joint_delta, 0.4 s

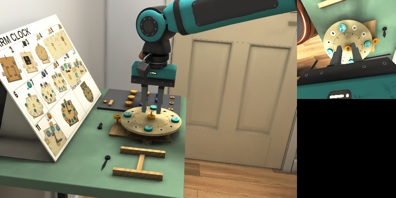R joints 28 3 107 0 69 67, 600 -281 76, 0 1 -100, 100 -9 0, 28. Camera 602 520 439, 1 -92 -39, -100 -4 6

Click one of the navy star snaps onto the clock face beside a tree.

R597552449499498399500
